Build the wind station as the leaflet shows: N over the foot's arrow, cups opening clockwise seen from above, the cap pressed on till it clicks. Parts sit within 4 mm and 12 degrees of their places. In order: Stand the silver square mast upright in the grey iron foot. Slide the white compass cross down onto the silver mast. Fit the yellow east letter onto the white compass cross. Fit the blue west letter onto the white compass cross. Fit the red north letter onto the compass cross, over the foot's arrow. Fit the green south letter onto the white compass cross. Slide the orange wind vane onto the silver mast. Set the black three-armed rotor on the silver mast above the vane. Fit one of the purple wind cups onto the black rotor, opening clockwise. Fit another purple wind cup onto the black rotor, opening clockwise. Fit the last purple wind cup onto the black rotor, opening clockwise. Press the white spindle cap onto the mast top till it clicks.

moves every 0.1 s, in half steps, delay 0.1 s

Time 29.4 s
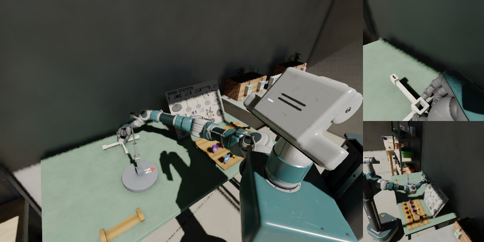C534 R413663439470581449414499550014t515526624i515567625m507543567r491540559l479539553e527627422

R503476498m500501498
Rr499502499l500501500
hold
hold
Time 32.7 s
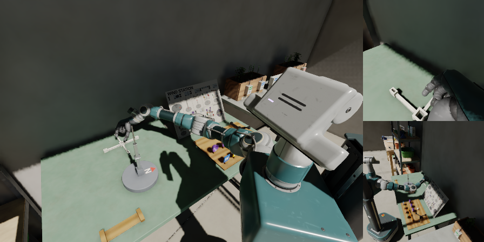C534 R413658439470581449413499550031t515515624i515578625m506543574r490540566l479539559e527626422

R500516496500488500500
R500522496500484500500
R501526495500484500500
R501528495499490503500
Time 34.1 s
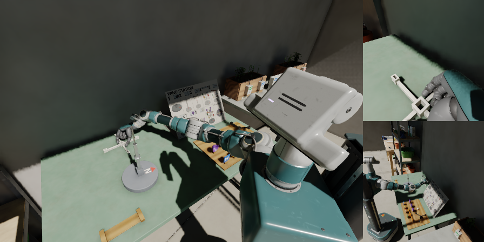C534 R413669439476580445408499539027t515517624i515576625m506543574r490540566l479539559e520629417

Rt500504500i500495500
Ri500495500
Rt500504500i500495500
Rt499504500i499494500
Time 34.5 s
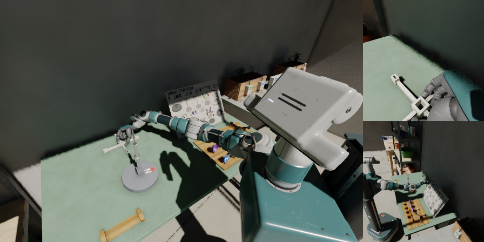C534 R413669439476580445408499539021t516521624i515571626m506543574r490540566l479539559e520629417

Rt499504500
Rt500504500i500493500
Rt500505500i500497499
Rt501503500i501494499
Rt501509498i502489497m500500498r500500498l500501499
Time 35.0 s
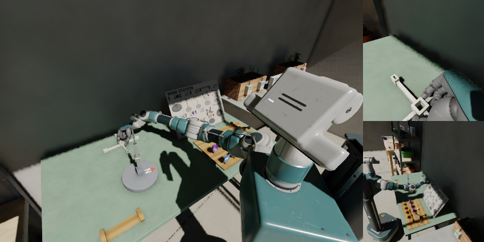C534 R413669439476580445408499539016t515525625i515568626m506543574r490540566l479539559e520629417

Rt501514496i502483495m500500497r500500497l501500497
Rt500516496i502482495m500500497l501501497
R502492496t500517495m500500497r500500497
R502482496t500515496i502485496m500500497r500500497l501501498
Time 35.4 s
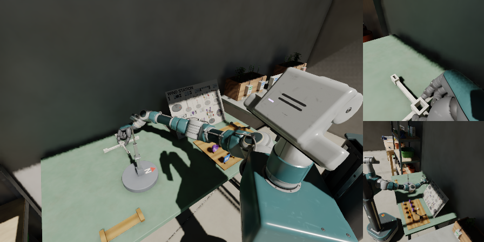C534 R413669439476580445408499539015t516525624i515566625m506544572r490540564l479539557e520628417

R502468496t501513497i502487497m500500497l500500498
R503458498t501508498i501491498m500500497r500500497l500500498e503480510
R502456499i501492498m500500497l500500498
R501462497m500500497r500501497l500501498
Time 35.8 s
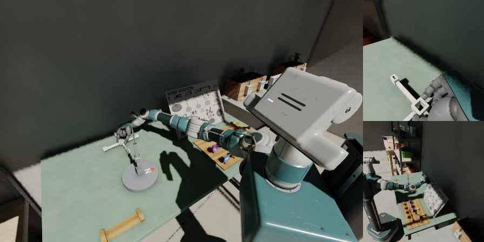C534 R413663439476580445408499539015t515525624i515566626m506544568r490540560l479540554e522625420

R502478496
hold
hold
Rm500501499r500502499
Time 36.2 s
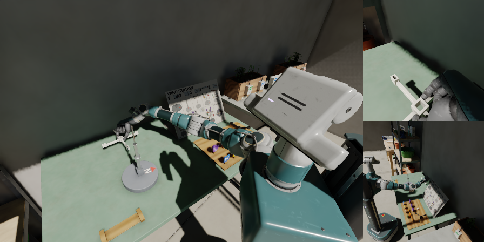C534 R413659439476580445408499539015t515525624i515566626m506544565r490541558l478541553e522625420

R501496495
R499482491
R500466484500502500500
R498450469
R499444454502504499500
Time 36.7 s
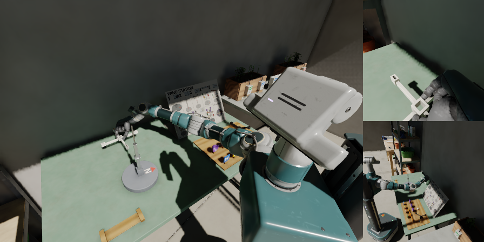C534 R413655437476580445408499540016t515525624i515566626m506545564r490543557l478541553e524623421

R498432441
R502426432500504500500i501491498
R507420424500506500500t501511498i502489497l500501499
R513418423501506502500t501512498i502488497m500500499e516476516
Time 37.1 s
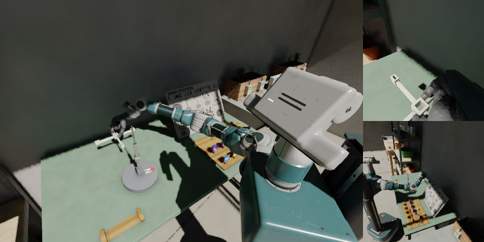C534 R413643426475581446409499542016t515525624i515566626m506545564r490543557l478541553e527621424

R519414422501506502500t501514497i502486496r499501499e514470515
R526416425500506500500t501516496i502485496l500500499
R531416426500506500500t501517495i502484495
R538418429500506500500
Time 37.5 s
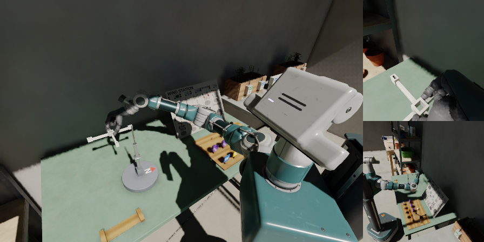C534 R416626410472581448411498546015t515525624i515566626m506545563r490543556l478542551e530616427

R546418432500506500500i503483495
R551418436500506500500t501516496
R558418441500504500500
R564422444499504498500
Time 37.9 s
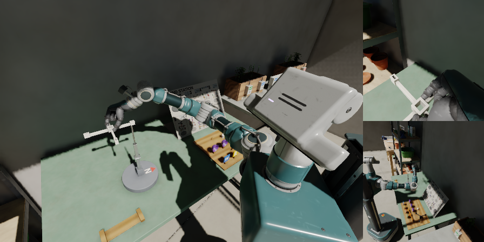C534 R427607395469581450414498551015t515526624i515566626m506545563r489543556l478542551e532609429

R572426449499504498500
R579430454500504500500e523466512
R588442460500504500500
R588462467
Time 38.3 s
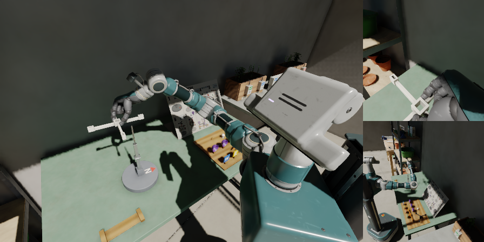C534 R440593386467581451415498553015t515525624i515566626m506545563r489543556l478542551e535604431

R558512480501502497500
R523560491
R503582498t502514497i502486496
R502576499500498500500t501509498i501491498m500501499r500500499
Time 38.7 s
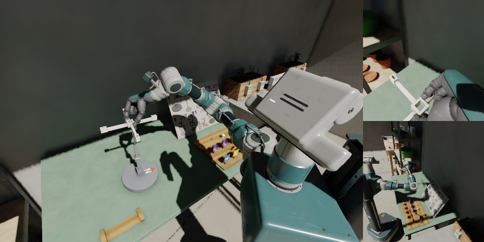C534 R452597382467581452417499555015t515525624i515566626m506545563r489543556l478542551e545605434

R502562496t501508498i501492498
R502552496m500500501r500499500l501500501
R502542499r500499501
R502532499
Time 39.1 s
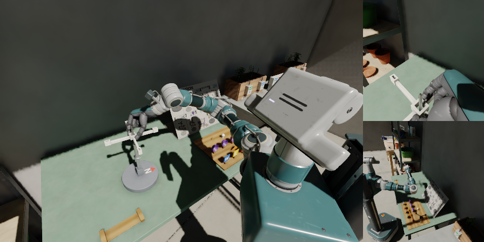C534 R452609382467581452416499555016t515525624i515566626m506545563r490543556l478542551e550608435

R502518496
hold
hold
hold
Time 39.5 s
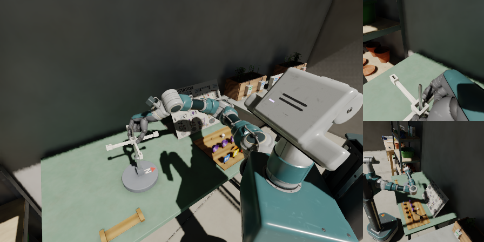C534 R452613381467581452416499555016t515525624i515566626m506545564r490542557l478542552e552609435

R502504499502502499500
R503510498
R503512498501502497500
R503508498
R501508497500500500500
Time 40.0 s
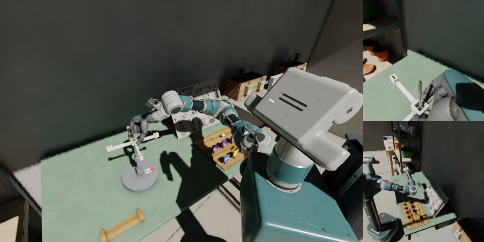C534 R453615382468582453417500556016t515525624i515566626m506545564r490542557l478542552e552609435

R501508497
R501510497
R502510496
R502506496
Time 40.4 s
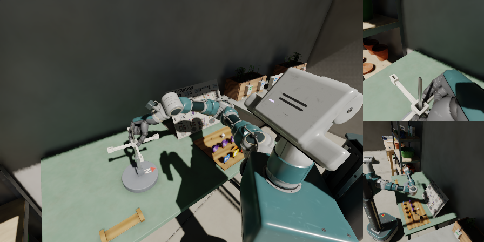C534 R453617382468582452417499556016t515525624i515566626m506545564r490542557l478542552e553609435

hold
hold
R501514497
R501530497
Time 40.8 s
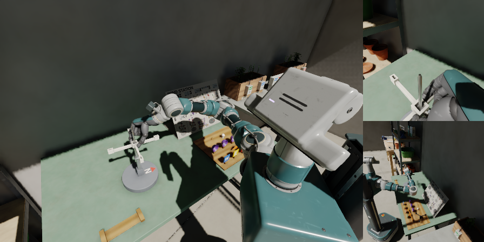C534 R453618382468582452417499556016t515525624i515566626m506545564r490542557l478542552e553610435

R502544499
R502550499
R502548499
R501542497
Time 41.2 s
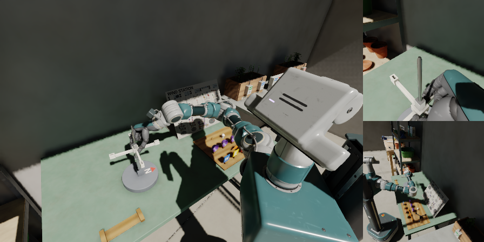C534 R453627382468582452417499555016t515525624i515566626m506545564r490542557l478542552e556611435

R502532496500498500500
R502522496t501507499i500494499
R502510499t500502500i500498500
Rt500499500i500501500
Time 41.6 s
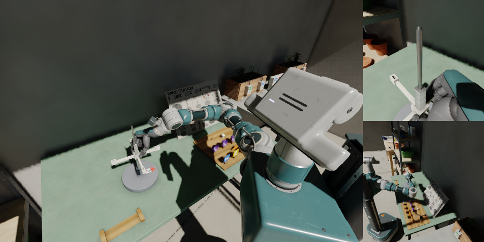C534 R453634382468582452416499555016t515525624i515566626m506545564r490542557l478542552e558613435

Rt500498500
R501502497t500498500i500502500
Rt500498500i500503500
Rt499494500i500508500m500500502r500499501l500499501
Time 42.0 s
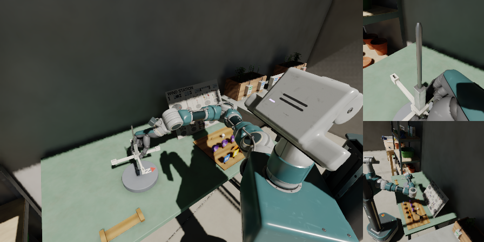C534 R453635382468582452416500555019t516523624i515568626m506545564r490542557l478542552e558613435

Rt499491500i500510500m500499505r500498503l500498503
Rt500494500i500507500m500500506r500498506l500499503
Rt500498500m500500506l501498503
Rm500499505r500500504l501499504
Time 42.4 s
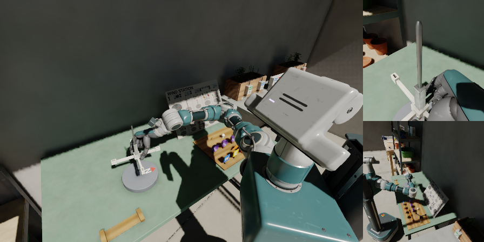C534 R453635382468582452416500555031t515515624i515577626m506544568r490540560l478540554e558613435

Rm500499504r500501503l501499504
R502496499r500500502l500501503
R503486501r500500502l500500502
R505474504e506482503
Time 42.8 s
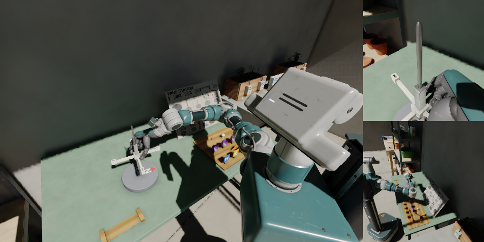C534 R453634382468582452416500555030t515516624i515578626m506543574r490540565l478539559e558613435

R507466505
R508464507
R506478503
hold
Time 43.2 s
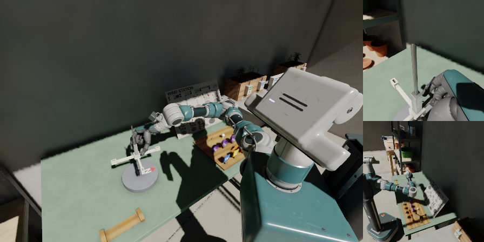C534 R454628383468582452416499555030t515516624i515578626m506543574r490540566l478539560e559610435

R501498497
hold
R501494497
R501480497
R501462497
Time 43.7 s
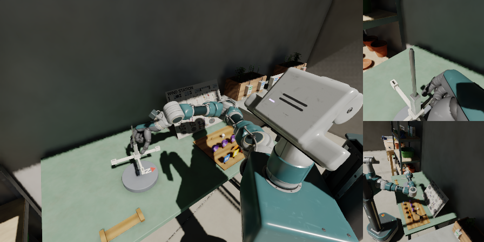C534 R454627383468582452416500555030t515516624i515578626m506543574r490540566l478539560e559609436

R501446497
R501436497
R501428497
R501426497
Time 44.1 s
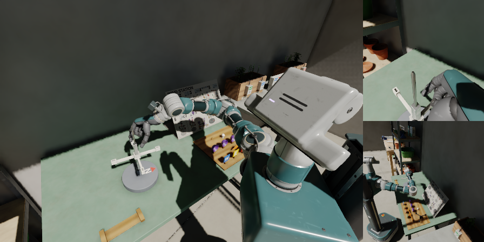C534 R454615384468582452416499555030t515516624i515578626m506543574r490540566l478539560e554608435

R501432497
R502440496
R502448496
R502458496
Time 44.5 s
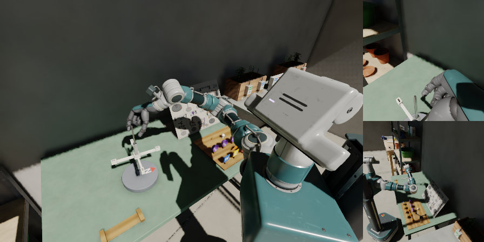C534 R454603384468582452416499555030t515516624i515578626m506543574r490540566l478539560e549606435

R501476497
R501490497
hold
hold
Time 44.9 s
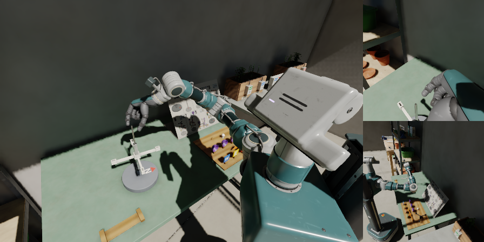C534 R454597384468582452416499555030t515516624i515578626m506543574r490540566l478539560e546604434

hold
R501494497e505490501
R501482497e505480501
R502468496e503472501
R502458496e500466500
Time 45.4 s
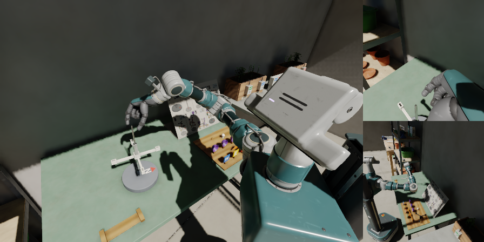C534 R454596384468582452416499555030t515516624i515578626m506543574r490540566l478539560e546602434

R501456497e500464500
R501454497e500460500
R501456497e503458501
R502458499e505458501
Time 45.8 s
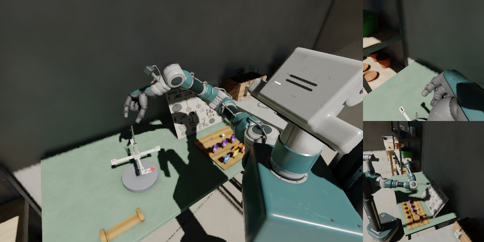C534 R454586383468582452416499555030t515516624i515578626m506543574r490540566l478539560e545592434

R502462499e504462500
R502460496e505460501
R502460496e505462501
R502458496e503462501
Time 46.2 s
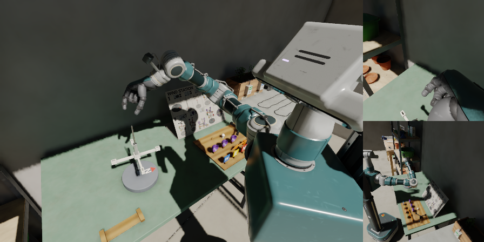C534 R454578384468582452416499555030t515516624i515578626m506543574r490540566l478539560e546586434

R501458497e503462501
R501458497e504458500
R501454497e505456501
R502452496e505454501
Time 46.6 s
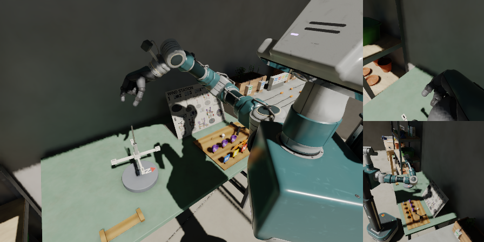C534 R454570384468582452416499555030t515516624i515578626m506543574r490540566l478539560e546577434

R502454496e505454501
R502456496e505456501
R501456497e504458500
R501458497e505458501
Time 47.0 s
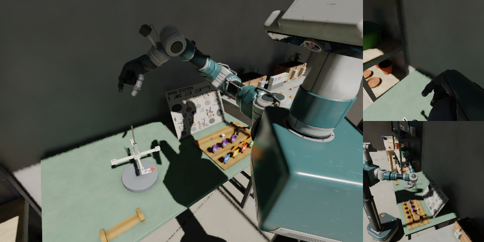C534 R454560383468582452416499555030t515516624i515578626m506543574r490540566l478539560e546567434

R501464497e508460502
R502474496e510468501
R502486496
hold
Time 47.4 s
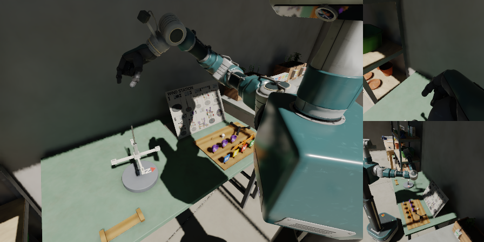C534 R454552384468582452416499555030t515516624i515578626m506543574r490540566l478539560e547558434

hold
hold
R502496496
hold
B499501496
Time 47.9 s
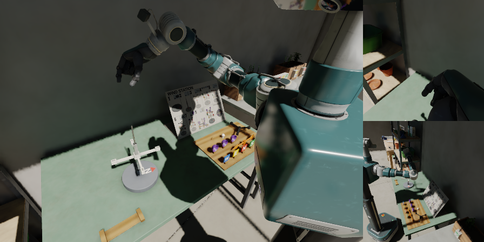C534 R454552384468582452416499555030t515516624i515578626m506543574r490540566l478539560e546559434

B498504487
B496509474
B493514461
B491517450
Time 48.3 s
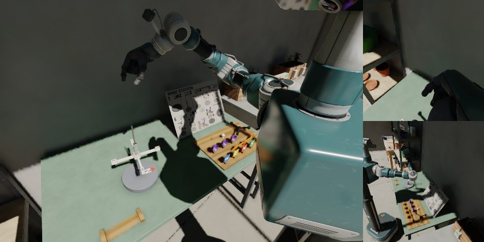C534 R460552388465582454420500560030t515516624i515578626m506543574r490540566l478539560e556559432

B490520440
B489523433
B488525427
B488526423
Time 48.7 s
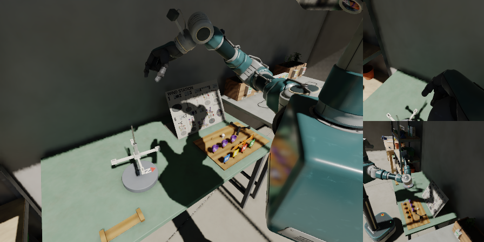C534 R479552397457582462433499574030t515516624i515578626m506543574r490540566l478539560e582559422

B488527420
B488528420
B488527423
B488525427
